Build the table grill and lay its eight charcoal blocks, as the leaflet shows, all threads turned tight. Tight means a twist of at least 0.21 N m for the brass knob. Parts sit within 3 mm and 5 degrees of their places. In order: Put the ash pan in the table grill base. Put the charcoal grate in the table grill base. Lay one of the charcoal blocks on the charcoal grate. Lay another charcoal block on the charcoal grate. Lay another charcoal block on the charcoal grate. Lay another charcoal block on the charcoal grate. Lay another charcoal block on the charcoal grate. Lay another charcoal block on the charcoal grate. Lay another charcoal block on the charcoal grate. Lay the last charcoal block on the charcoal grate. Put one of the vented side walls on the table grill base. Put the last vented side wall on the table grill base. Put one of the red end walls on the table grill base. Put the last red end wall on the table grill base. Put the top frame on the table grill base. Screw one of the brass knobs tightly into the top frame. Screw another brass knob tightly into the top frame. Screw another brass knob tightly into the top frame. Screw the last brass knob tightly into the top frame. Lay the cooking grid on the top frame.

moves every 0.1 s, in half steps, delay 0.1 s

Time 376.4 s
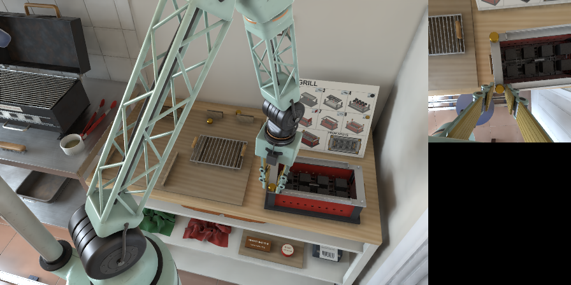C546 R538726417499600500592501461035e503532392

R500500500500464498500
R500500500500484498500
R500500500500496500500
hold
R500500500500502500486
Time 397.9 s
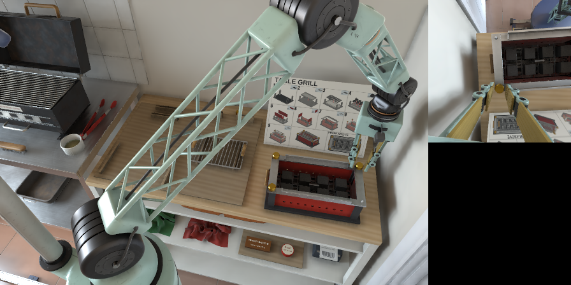C546 R620726437500600500406500535035e541564398

R500500500500418500500
R498500500500418500500
R498500500500418500500
R498500500500418500500
R500500498500418500500
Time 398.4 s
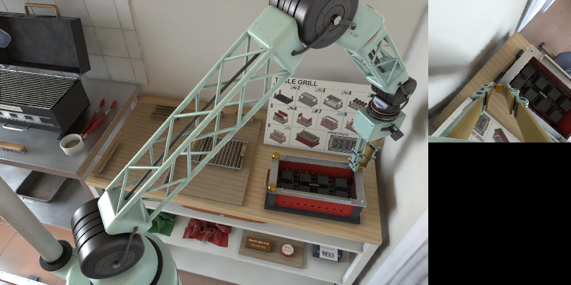C546 R620726437500600500409500459035e541563398

R500500498500418500500
R500500500500418500500
R500500500500418500500
R500500500500416500500
R500500498500416500500
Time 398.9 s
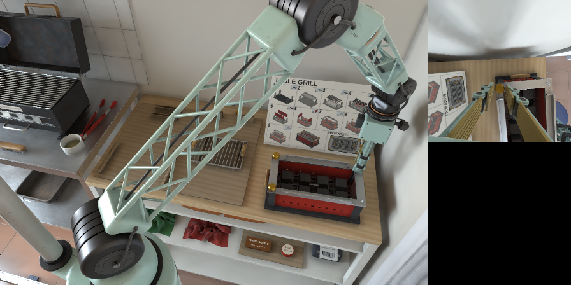C546 R620726437500600500463500407035e541563397

R500500498500418500500
R500500498500418500500
R500500500500418500500
R500500500500418500500
R502500500500418500500
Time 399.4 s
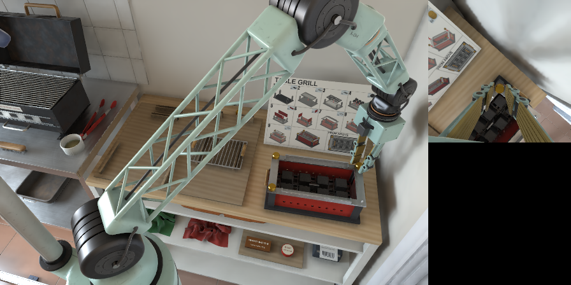C546 R620726437500600500539500408035e541563397

R502500500500418500500
R500500500500418500500
R500500500500418500500
R500500500500418500500
R500502500500418500500
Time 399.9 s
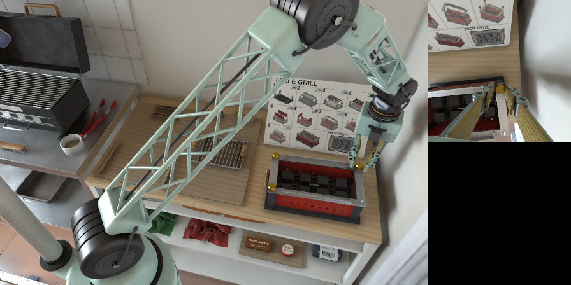C546 R620726437500600500592500461035e541563397

R500500500500418498500
R500500500500416498500
R500500500500418500500
R502500500500418500500
R502500500500418500500
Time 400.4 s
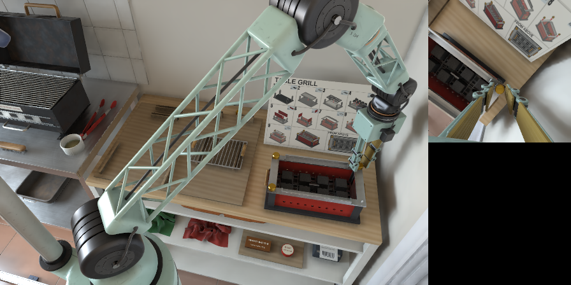C546 R620726437500600500593500537035e541563397

R500500500500418500500
R500500500500418500500
R498500500500418500500
R498500500500418500500
R500500500500418500500
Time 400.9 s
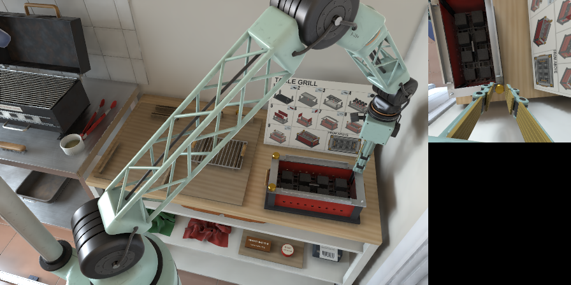C546 R620726437500600500541500591035e541564397

R500500500500422500500
R500500500500442500500
R500500500500464500500
R500500500500484500500
hold
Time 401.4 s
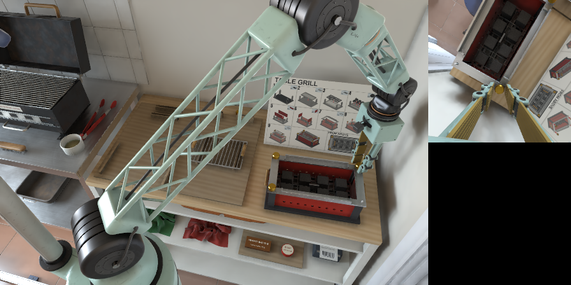C546 R620726437500600500482500598035e541564397

hold
R500500500500500500465
hold
hold
hold
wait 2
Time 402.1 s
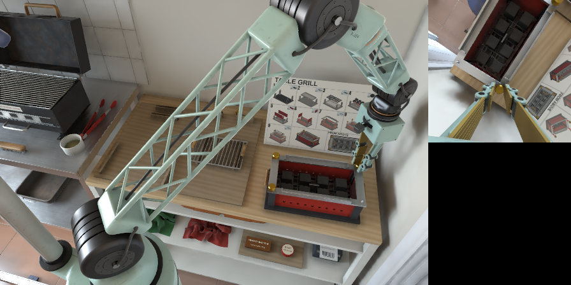C546 R620726437500600500480500598027e541564397

hold
hold
R500500500500536500500
R500500500500570500500
R500500500500582500500
R500500500500582500500
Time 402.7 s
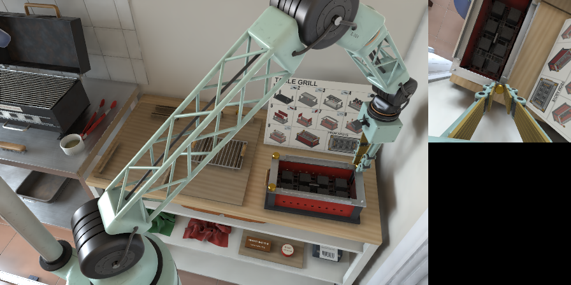C546 R620726437500600500506500600027e541564397

R500500500500582500500
R500500500500582500500
R500500500500584500500
R500500500500582500500
R500500500500582500500
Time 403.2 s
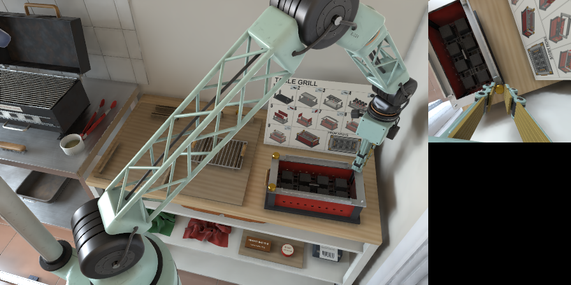C546 R620726437500600500574500567027e541564397

R500500500500582500500
R500500500500582500500
R500500500500582500500
R500500500500582500500
R500500500500582500500
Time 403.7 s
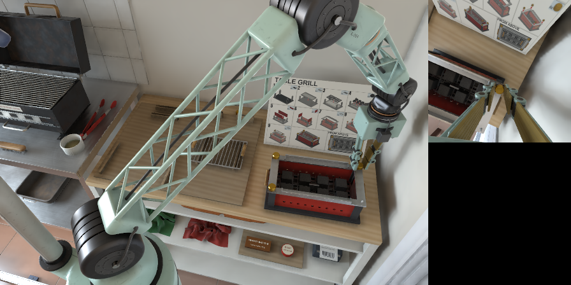C546 R620726437500600500600500497027e541564397

R500500500500582500500
R500500500500582500500
R500500500500584500500
R498500500500584500500
R498500500500582500500
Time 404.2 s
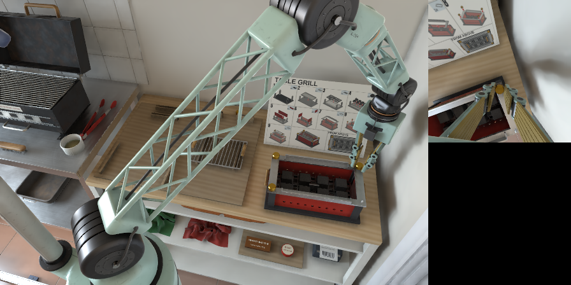C546 R620726437500600500569500428027e541564397

R498500500500582500500
R498500500500582502500
R498500500500582502500
R498500500500584500500
R498500500500582500500
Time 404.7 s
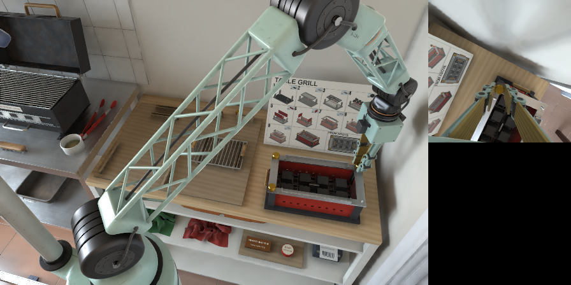C546 R620726437500600500499500400027e541564397

R498500500500582500500
R498500500500582502500
R498500500500582500500
R498500500502582500500
R498500502502584500500
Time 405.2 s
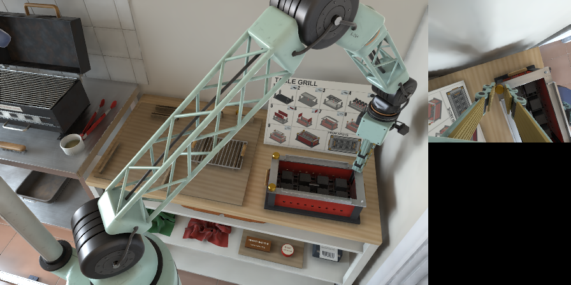C546 R620727437500600500430500429027e541564398

R500500502500584502500
R500500502500582502500
R500500502502582500500
R500500500502582500500
R500500502500582500500
